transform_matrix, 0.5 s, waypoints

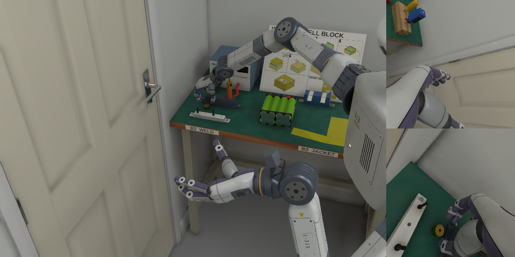R 448 -784 48, -11 -17 -98, 84 -55 0, 37, tips 15 21 124, 23 73 125, 7 73 125, -10 40 66, -21 39 60. L 559 103 447, 53 -84 8, -78 -45 44, 96, tips 15 12 123, 21 -106 124, 4 -106 125, -13 -107 122, -28 -104 102. Camera 607 836 1073, -5 -81 -59, -99 10 -6
right matrix: 0.534 0.838 -0.112 0.448 0.821 -0.545 -0.167 -0.784 -0.201 -0.003 -0.980 0.048; gripper: 0.037; thumb: 0.015 0.021 0.124; index: 0.023 0.073 0.125; middle: 0.007 0.073 0.125; ring: -0.010 0.040 0.066; little: -0.021 0.039 0.060
left matrix: 0.333 -0.777 0.534 0.559 0.296 -0.452 -0.842 0.103 0.895 0.439 0.079 0.447; gripper: 0.096; thumb: 0.015 0.012 0.123; index: 0.021 -0.106 0.124; middle: 0.004 -0.106 0.125; ring: -0.013 -0.107 0.122; little: -0.028 -0.104 0.102

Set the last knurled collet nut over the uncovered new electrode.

right matrix: 0.527 0.842 -0.111 0.449 0.828 -0.539 -0.157 -0.780 -0.193 -0.009 -0.981 0.036; thumb: 0.015 0.022 0.124
left matrix: 0.333 -0.777 0.534 0.559 0.296 -0.452 -0.842 0.103 0.895 0.438 0.079 0.447
